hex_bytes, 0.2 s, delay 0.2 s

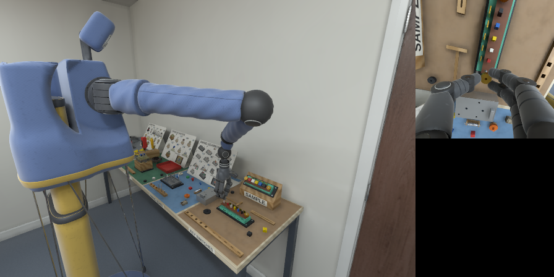R 90 627 1031, 0 100 0, -64 0 -77, 14, tips 0 -19 176, 15 17 178, -15 18 178. Base. Camera 720, 0 26 96, 100 1 0

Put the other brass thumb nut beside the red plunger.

7FE7F7843800800800FFF800800800800800800800800800800800800
